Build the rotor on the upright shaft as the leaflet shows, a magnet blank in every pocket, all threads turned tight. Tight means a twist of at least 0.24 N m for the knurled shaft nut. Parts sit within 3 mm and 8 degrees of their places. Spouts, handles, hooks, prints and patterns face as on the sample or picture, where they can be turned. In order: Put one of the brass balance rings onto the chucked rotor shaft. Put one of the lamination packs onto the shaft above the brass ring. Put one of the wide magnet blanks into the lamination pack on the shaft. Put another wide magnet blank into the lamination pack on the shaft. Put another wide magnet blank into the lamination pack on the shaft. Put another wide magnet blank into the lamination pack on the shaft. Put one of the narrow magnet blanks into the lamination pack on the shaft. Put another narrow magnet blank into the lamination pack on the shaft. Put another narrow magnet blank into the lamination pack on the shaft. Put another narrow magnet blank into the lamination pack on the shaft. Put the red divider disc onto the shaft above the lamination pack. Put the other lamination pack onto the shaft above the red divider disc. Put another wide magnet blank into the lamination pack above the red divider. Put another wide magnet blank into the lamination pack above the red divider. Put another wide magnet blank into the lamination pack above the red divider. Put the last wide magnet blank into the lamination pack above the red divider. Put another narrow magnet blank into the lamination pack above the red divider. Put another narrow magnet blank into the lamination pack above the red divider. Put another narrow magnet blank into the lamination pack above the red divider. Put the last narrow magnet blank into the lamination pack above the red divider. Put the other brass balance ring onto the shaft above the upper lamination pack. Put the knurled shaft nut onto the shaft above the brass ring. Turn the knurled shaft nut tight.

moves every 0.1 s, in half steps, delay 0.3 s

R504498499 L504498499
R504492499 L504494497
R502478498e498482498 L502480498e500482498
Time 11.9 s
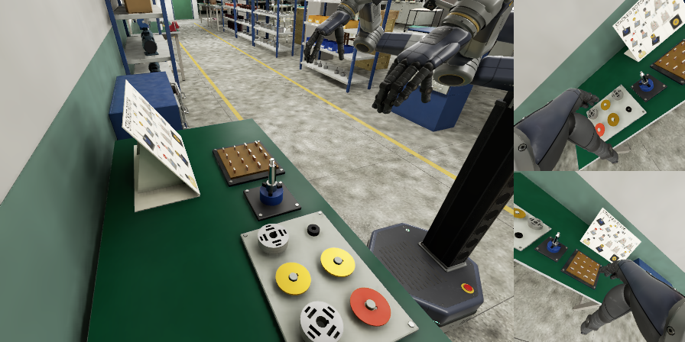C535 R555550488500600500404500471096t515488623i521606624m504606625r487607622l472604602e612545551 L572549383500600500596500529096t515512623i521394624m504394625r487393622l472396602e632545437

R502462498e498464498 L504462497e500464498
R504454497e498456498 L504454499e500456498
R506454499e498458498 L504456499e498458498
R504462499e500464500 L504462499e500462500
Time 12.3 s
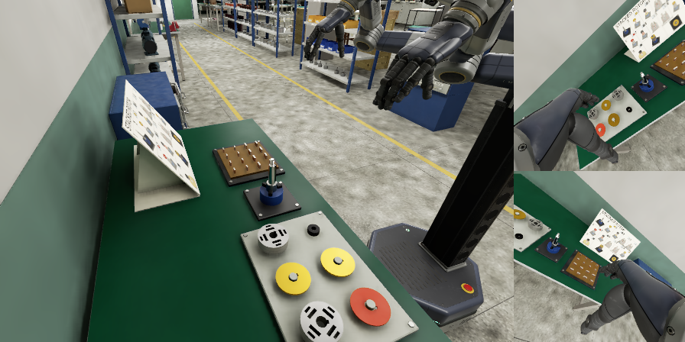C535 R555547488500600500404500471096t515488623i521606624m504606625r487607622l472604602e612543551 L572546383500600500596500529096t515512623i521394624m504394625r487393622l472396602e632543437

R502478500e500478500 L502478498e498476498
L502494498
hold
hold
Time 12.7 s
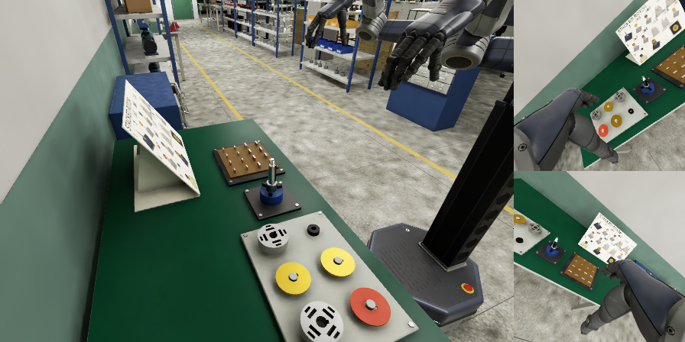C535 R555539488500600500404500471096t515488623i521606624m504606625r487607622l472604602e612534551 L572538383500600500596500529096t515512623i521394624m504394625r487393622l472396602e632533437

hold
hold
R504498497 B502499500
B508497501
B516493502
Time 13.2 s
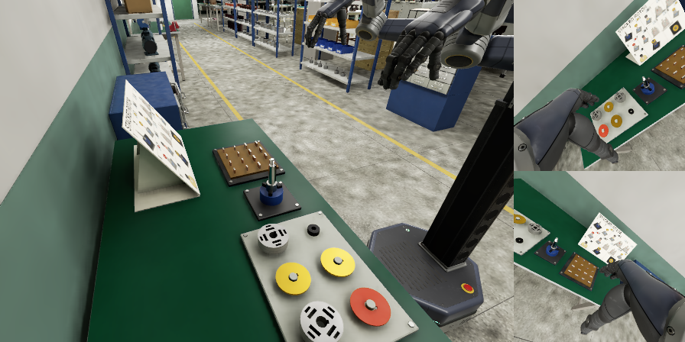C535 R555538488500600500404500471096t515488623i521606624m504606625r487607622l472604602e612533551 L572537383500600500596500529096t515512623i521394624m504394625r487393622l472396602e632533437

B525490503
B532487504
B539484505
B544482505
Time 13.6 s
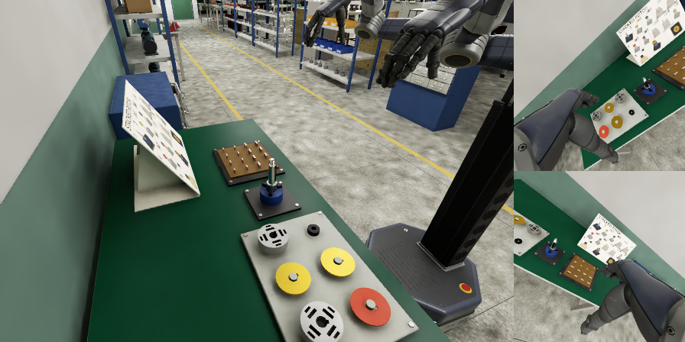C535 R553538488500600500404500471096t515488623i521606624m504606625r487607622l472604602e608533551 L570537383500600500596500529096t515512623i521394624m504394625r487393622l472396602e629533437

B548481506
B551479506
B554478506
B555478506
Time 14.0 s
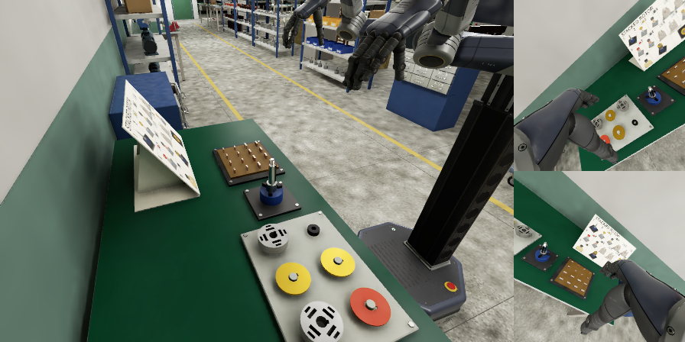C535 R533539488500600500405500469096t515488623i521606624m504606625r487607622l472604602e589533551 L552537382500600500595500531096t515512623i521394624m504394625r487393622l472396602e611533437

B554479507
B552479507
B549480506
B545482505
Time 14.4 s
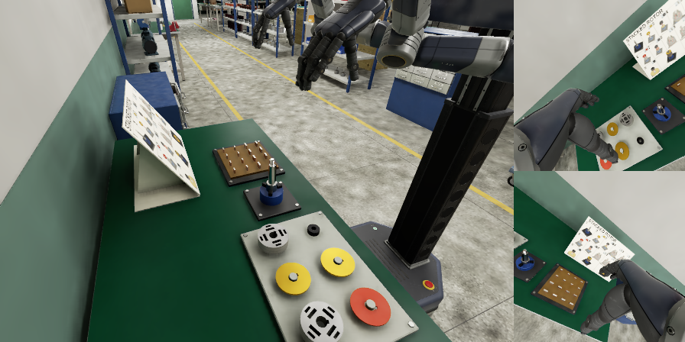C535 R508538487500600500405500467096t515488623i521606624m504606625r487607622l472604602e562533551 L528537382500600500595500532096t515512623i521394624m504394625r487393622l472396602e587533438

B540484505
B533486504
B526489503
B519492502
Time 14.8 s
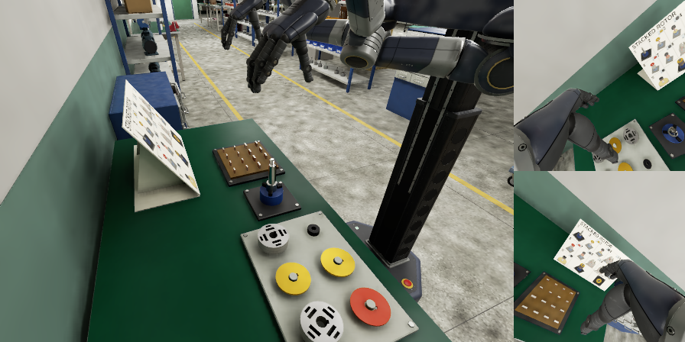C535 R484539485500600500406500466096t515488623i521606624m504606625r487607622l472604602e537533551 L506537381500600500594500534096t515512623i521394624m504394625r487393622l472396602e564533438

B511496501
hold
hold
B500500500
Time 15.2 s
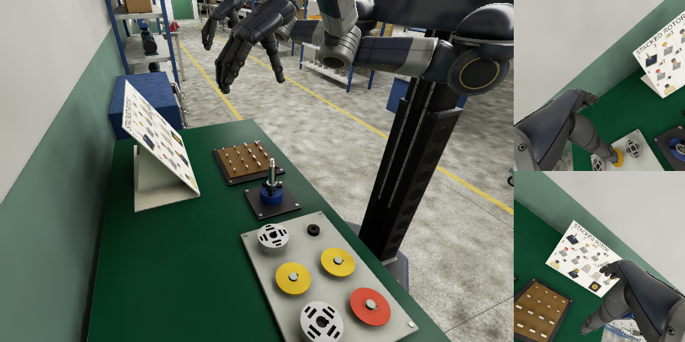C535 R470539484501600500406500465096t515488623i521606624m504606625r487607622l472604602e523533550 L494537380500600500594500535096t515512623i521394624m504394625r487393622l472396602e551533438

hold
Li501500500m501500500r500516501l500505502
Li502500500r500543492l502529507
Li502500500m502500500r502561465l506557491
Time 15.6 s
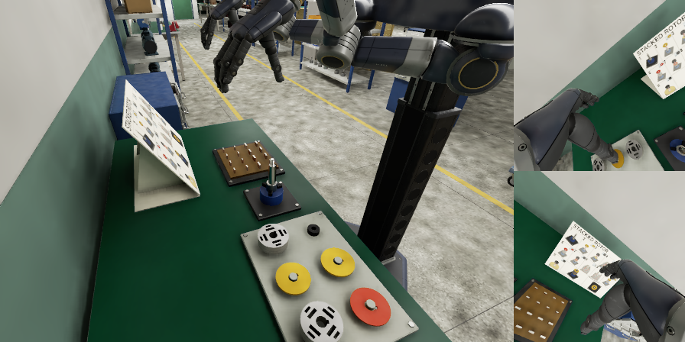C535 R471538484500600500406500465096t515488623i521606624m504606625r487607622l472604602e523533550 L494537380500600500594500535096t515512623i521394624m504394625r487393622l472396602e550533438

Lr503545448l507557463
Ll504530455
Ll500506469
Ll500500491
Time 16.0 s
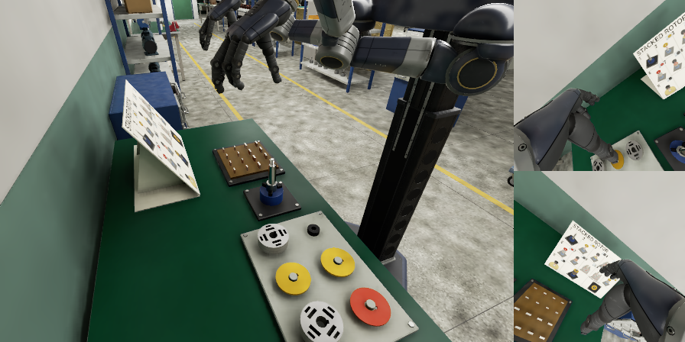C535 R469539484501600500406500465096t515488623i521606624m504606625r487607622l472604602e522533550 L493537380500600500594500535096t515512623i523395624m505394625r488441610l474431608e550533437

Lr500500496l501499496
Ri499500500m500496500
Ri497500500m500476497r500484501l500495502 Ll500500498
Ri496500500m501450480r500456492l502471507 Ll500500499
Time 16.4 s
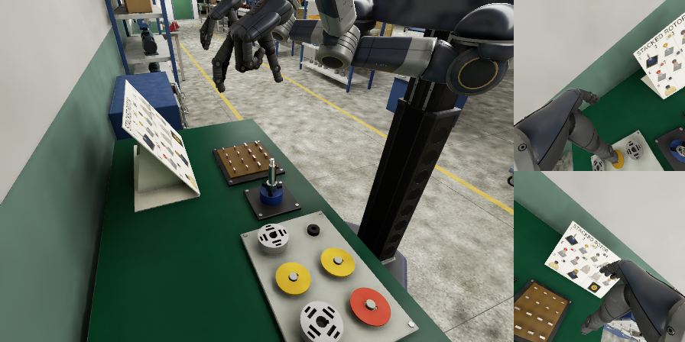C535 R470538484500600500406500465096t515488623i521606624m504606625r487607622l472604602e522533550 L493537380500600500594500535096t515512623i523394624m506394625r490460570l478462562e550533437

Ri496500500m502447456r502439465l506443491
Ri497500500m502468458r503455448l507443463
Rm501489476l504470455
Rl500494469
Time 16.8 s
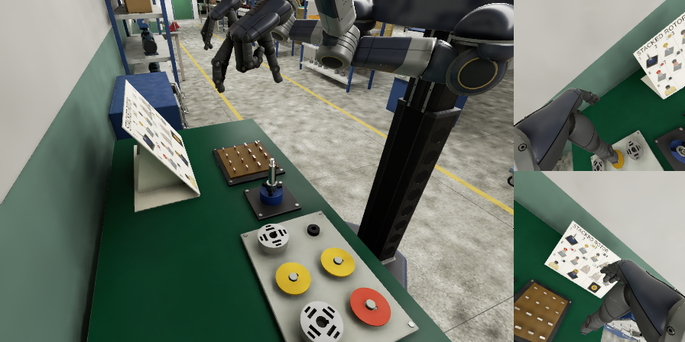C535 R470538484500600500406500465088t515488623i518605624m504576620r487584622l472593607e522533550 L493537380500600500594500535096t515512623i523394624m506394625r490460566l479461560e550533437

Rm500499495l500502489
Rr500501496l501501496
L504498497
Rr500500498 L503494493498500502500
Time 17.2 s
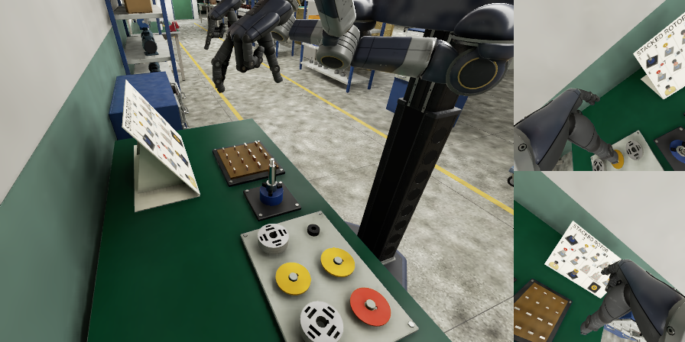C535 R470538484500600500406500465071t515488623i515604624m506544579r490539570l478538564e522533550 L493537380500600500594500535096t515512623i523394624m506394625r490460566l479461559e550533437

Rr500500499 L502488486499498506500e494508489
L502480475498498511500e488514476
L501472467496498513500e487512472
L502466461493498517500e486512468
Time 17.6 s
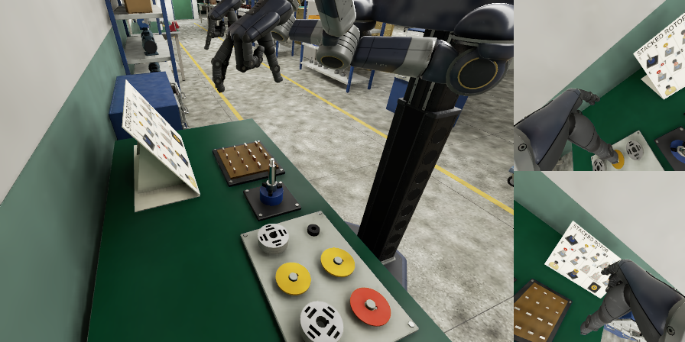C535 R470538484500600500406500465071t515488623i515604624m506543575r490540567l479539560e522533550 L493537379500600499594501535096t515512623i523394624m506394625r490460566l479461559e550533437

L503458459491498520500e483518456
L505452455490498522500e481524448
L504448453486500523500e482524442
Re497502496 L507446454482502523500e485528436
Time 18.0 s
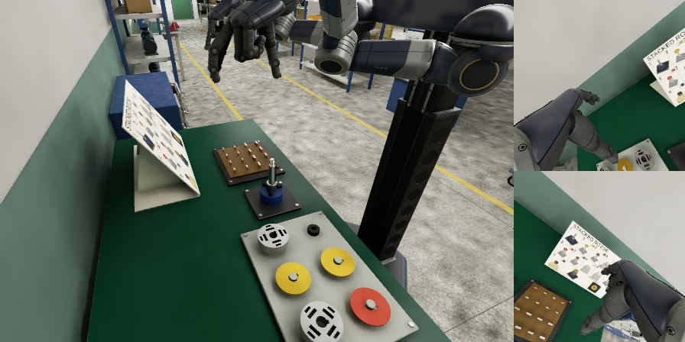C535 R470538484500600500406500465071t515488623i515604624m506543575r490540566l479539560e522533550 L492532374492600497593509536096t515512623i523394624m506394625r490460566l479461559e547535432

L511442458480504524500e487530425
L514440461478506524500e491532420
L513446469473510521500e496534416
L512452478468512517500e503538406
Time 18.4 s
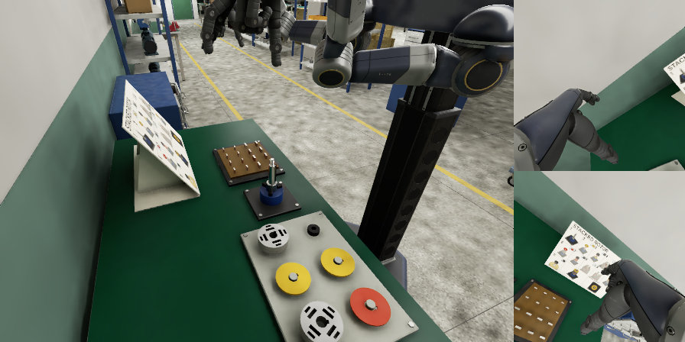C535 R470538484500600500406500465071t515488623i515604624m506543575r490540566l479539560e522533550 L492520363474595485589530534096t515512623i523394624m506394625r490460566l479461559e544540419

L514458486466516514500e510534403
L513474494465518508500e519534397
L512490498466520502500e529534394
L512512496467522495500e541538392
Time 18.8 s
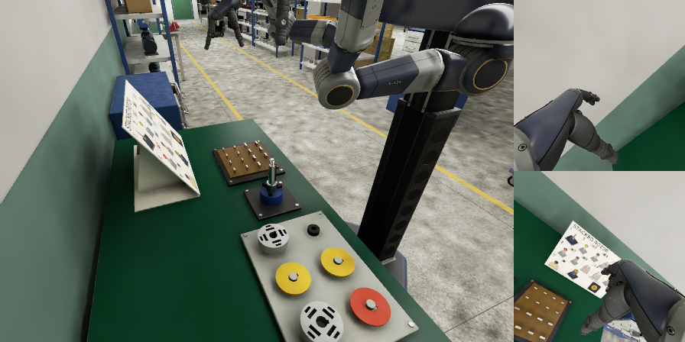C535 R470538484500600500406500465071t515488623i515604624m506543575r490540566l479539560e522533550 L494507356458585468585549520096t515512623i523394624m506394625r490460566l479461559e543547400

L511532492470520491500e553538392
L514548486475518486500e562534398
L519562479481516481500e569530405
L524574472486514478500e580532409
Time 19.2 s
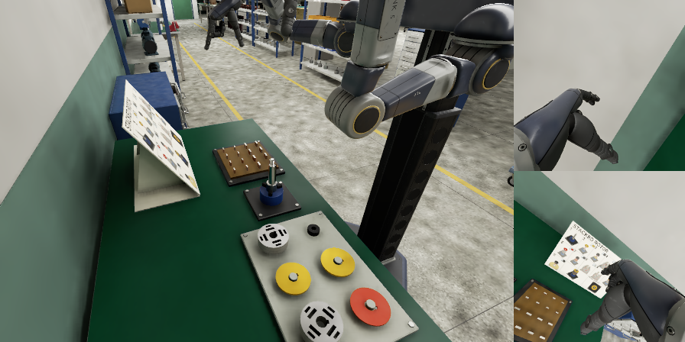C535 R470538484500600500406500465071t515488623i515604624m506543575r490540566l479539560e522533550 L495505354452574454585552494096t515512623i523394624m506394625r490460566l479461559e549554378

L529586467494512477500e586528419
L537592465500512474500e591524428
L543596466504510473500e593524440
L550600471508508472500e595524450
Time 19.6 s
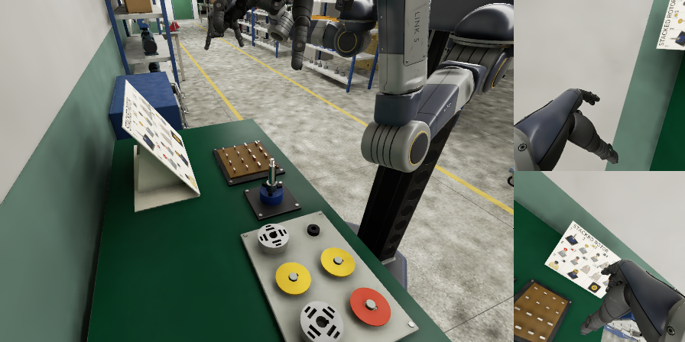C535 R470538484500600500406500465071t515488623i515604624m506543575r490540566l479539560e522533550 L499518350456572447590537477096t515512623i523394624m506394625r490460566l479461559e564562357

L555602479512508474500e597522459
L559600486516508475500e594520470
L561596492520506474500e590518479
L564590497522506476500e585516486
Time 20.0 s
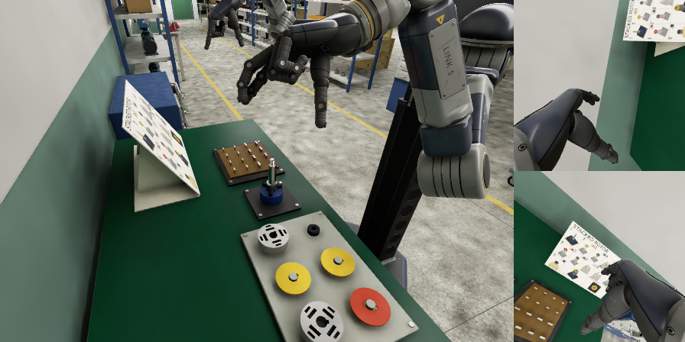C535 R470538483500600500406500465071t515488623i515604624m506543575r490540566l479539560e522533550 L508540343468581451594519470096t515512623i523394624m506394625r490460566l479461559e584567343

L565582503525506480500e582516492
L562574508525504482500e575514498
L559564512526502484500e567512503
L556554517524502486500e560510506
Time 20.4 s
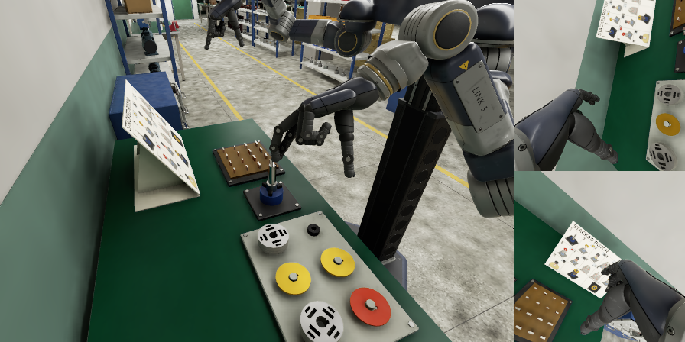C535 R470538483500600500406500465071t515488623i515604624m506543575r490540566l479539560e522533550 L521562341482591464594506467096t515512623i523394624m506394625r490460566l479461559e605572338

L550546518522500488500e552510507
L543538517521500490500e544508509
L537530516519500493500e536508510
L529522515515500493500e528504508
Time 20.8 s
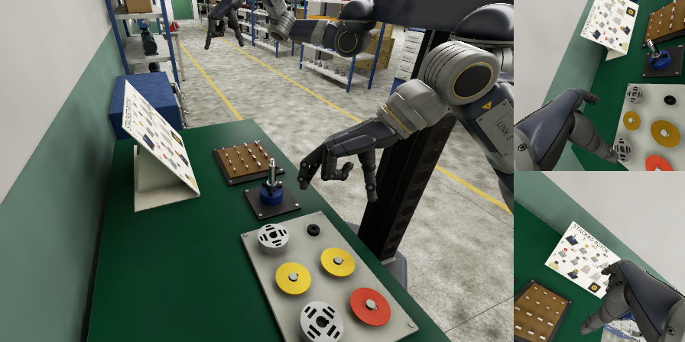C535 R470538483500600500406500465071t515488623i515604624m506543575r490540566l479539560e522533550 L534577345492598482594501465096t515512623i523394624m506394625r490460566l479461559e621575339

L522516512511500494500e521502505
L516510510510500496500e514498502
L509504507e507502503
Le500502500
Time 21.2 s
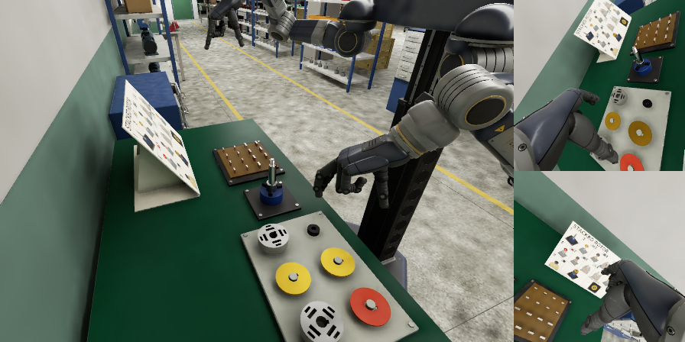C535 R470538483500600500406500465071t515488623i515604624m506543575r490540566l479539560e522533550 L542584349498600496594500466096t515512623i523394624m506394625r490460566l479461559e629577341

L502500500
L502500500
hold
hold
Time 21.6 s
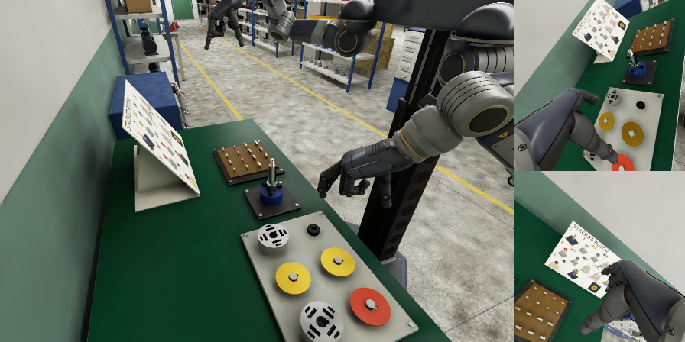C535 R470538483500600500406500465071t515488623i515604624m506543575r490540566l479539560e522533550 L544585350500600500594500466096t515512623i523394624m506394625r490460566l479461559e632577341

hold
L502498502
hold
L504498501
hold
L502498502
Rt500501500i500499500 Lt500499500i500502501m500501500
R511510494500492502500t500509501i500491501 L502514502t500495501i500506501m500505500
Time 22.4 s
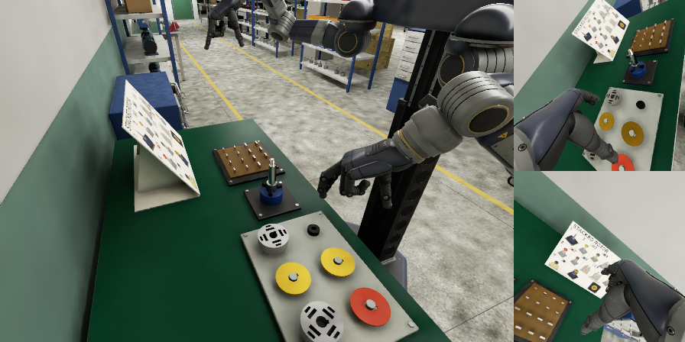C535 R470538483500600500406500465071t515488623i515604624m506543575r490540566l479539560e522533550 L545585350500600500594500466096t515512623i523394624m506394625r490460566l479461559e632577341

R523528482503480506500t500513501i500488501 L502538502
R530546475503472508500t500515501 L502560500t500496501i501501500m500501500
R532558472504468510500t500513500i500496498e510550511 L502574500t500493502i500502501m500502501r500500499e506524521
R532564472504466510500t500513500i500493499e512554510 L502584502t500499500i501500500m500502500r500499500e517542540
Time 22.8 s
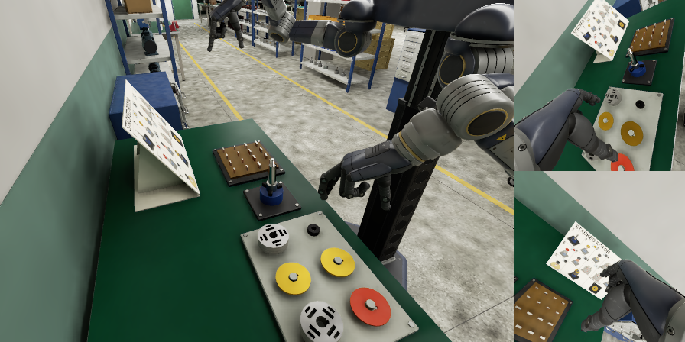C535 R471540482499600500408499461061t515494624i515595627m506543575r490540566l479539560e522534550 L545588350500600500594500465096t515509624i523399626m506397625r490460566l479461559e632578342

R532566472504466510500t500513500i500489500e513556508 L502592502e515550552
R532566472504466510500t500512500i500488500e515558506 L502594502i500499499
R530568475504466510500t500509500i500488500e517558503 L502594502
R531568477503466508500t500500499i500498500e521558505 L502586502
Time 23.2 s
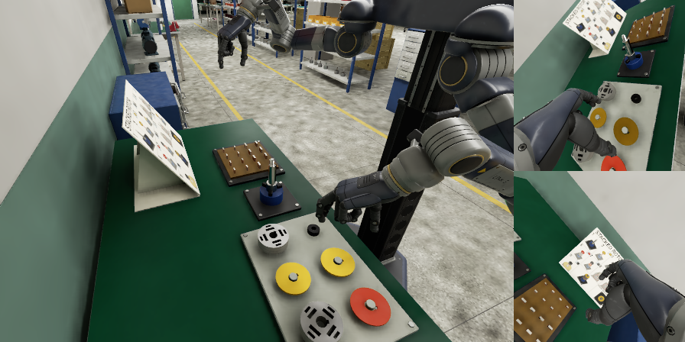C535 R477553476492600503420495440039t515511624i515586625m506543575r490540566l479539560e524544552 L545605350500600500594500466089t515504625i524401626m506400626r490460566l479461559e635586349

R529568477504466510500t500506499i500493499m500500498r500500498l500500498e523556502 L502576502
R529568477504466510500t500499500i500499500m500501500r500500499l500499500e524556500 L502562500
R527570477504466510500t500503500i500493499m500500499l500500499e526554500 L502550500
R527570477504466510500t500500501i500499500m500500501r500500501l500500501 L502538500
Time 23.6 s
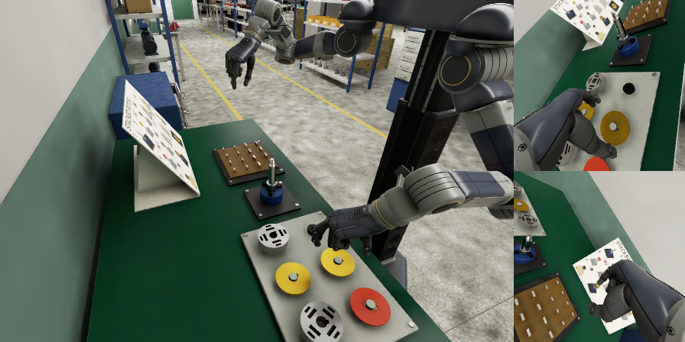C535 R483568470484599502439492421025t515520624i515575626m506543574r490540566l479539560e528557554 L545624350500600500594500466091t515506624i524400625m506400625r490459566l479461559e638595359

R527570479504466510500t500505499i500495499m500499500r499500500l500501500 L502528502
R525568482504466510500t500499500i500501500m500500501r500500501l500500501 L502514502
R525570482504466510500t500499500
R523572482504466510500e528532497
